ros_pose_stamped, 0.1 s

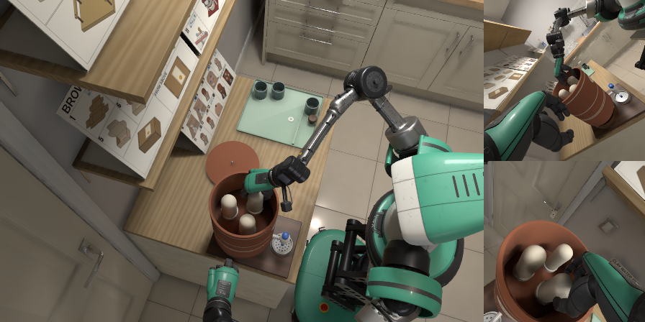R 482 20 314, 0 0 -100, 98 20 0, 28, tips 14 16 124, 15 75 125, 6 44 64, -10 41 57, -22 41 52. L 485 297 388, 19 -25 -95, -4 97 -26, 24, tips 15 -27 124, 23 -67 125, 6 -66 125, -10 -40 66, -22 -40 59. Base. Camera 381 485 1556, 13 -42 -90, -96 -29 0
right_pose: {position: {x: 0.4816, y: 0.0201, z: 0.3142}, orientation: {x: -0.634, y: -0.774, z: -0.002, w: 0.000}}
right_gripper: {position: 0.0282}
right_thumb: {thumb_x: 0.0138, thumb_y: 0.0164, thumb_z: 0.1243}
right_index: {index_x: 0.0146, index_y: 0.0752, index_z: 0.1254}
right_middle: {middle_x: 0.0065, middle_y: 0.0439, middle_z: 0.0636}
right_ring: {ring_x: -0.0099, ring_y: 0.0411, ring_z: 0.0571}
right_little: {little_x: -0.0218, little_y: 0.0414, little_z: 0.0515}
left_pose: {position: {x: 0.4849, y: 0.2971, z: 0.3884}, orientation: {x: -0.031, y: 0.987, z: -0.127, w: 0.092}}
left_gripper: {position: 0.0241}
left_thumb: {thumb_x: 0.0148, thumb_y: -0.0273, thumb_z: 0.1240}
left_index: {index_x: 0.0234, index_y: -0.0667, index_z: 0.1252}
left_middle: {middle_x: 0.0062, middle_y: -0.0661, middle_z: 0.1254}
left_ring: {ring_x: -0.0101, ring_y: -0.0401, ring_z: 0.0659}
left_little: {little_x: -0.0217, little_y: -0.0396, little_z: 0.0590}
base: {forward: 0.0000, left: 0.0000, turn_left: 0.000}

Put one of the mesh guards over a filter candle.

right_pose: {position: {x: 0.4813, y: 0.0237, z: 0.3139}, orientation: {x: -0.632, y: -0.775, z: -0.003, w: 0.000}}
right_gripper: {position: 0.0136}
right_thumb: {thumb_x: 0.0166, thumb_y: 0.0340, thumb_z: 0.1213}
right_index: {index_x: 0.0169, index_y: 0.0586, index_z: 0.1224}
right_middle: {middle_x: 0.0065, middle_y: 0.0448, middle_z: 0.0630}
right_ring: {ring_x: -0.0099, ring_y: 0.0436, ring_z: 0.0553}
right_little: {little_x: -0.0214, little_y: 0.0414, little_z: 0.0514}
left_pose: {position: {x: 0.4848, y: 0.2980, z: 0.3884}, orientation: {x: -0.031, y: 0.987, z: -0.128, w: 0.092}}
left_gripper: {position: 0.0238}
left_thumb: {thumb_x: 0.0150, thumb_y: -0.0280, thumb_z: 0.1240}
left_index: {index_x: 0.0234, index_y: -0.0666, index_z: 0.1252}
left_middle: {middle_x: 0.0061, middle_y: -0.0661, middle_z: 0.1254}
left_ring: {ring_x: -0.0102, ring_y: -0.0402, ring_z: 0.0660}
left_little: {little_x: -0.0210, little_y: -0.0397, little_z: 0.0585}
